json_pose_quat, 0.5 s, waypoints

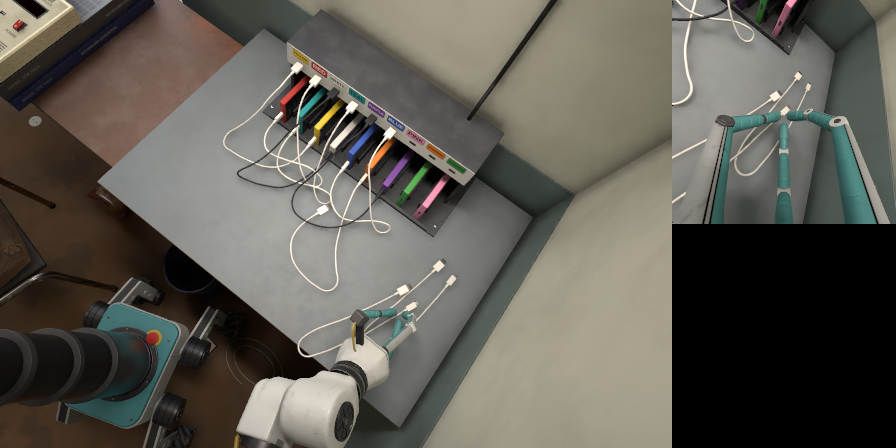R 309 -613 55, 64 -34 -69, -33 -93 15, 11, tips 0 -12 199, 10 6 200, -10 6 199. Base. Camera 180 -464 841, 32 3 -95, 33 -94 8
{"arm": {"position": [0.309, -0.613, 0.055], "rotation": [0.134, 0.910, -0.129, 0.371], "gripper": 0.011, "thumb": [0.000, -0.012, 0.199], "index": [0.010, 0.006, 0.200], "middle": [-0.010, 0.006, 0.199]}, "base": [0.000, 0.000, 0.000]}

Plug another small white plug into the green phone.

{"arm": {"position": [0.339, -0.640, 0.030], "rotation": [0.136, 0.910, -0.127, 0.370], "gripper": 0.008, "thumb": [0.000, -0.011, 0.200], "index": [0.009, 0.006, 0.200], "middle": [-0.009, 0.005, 0.199]}}
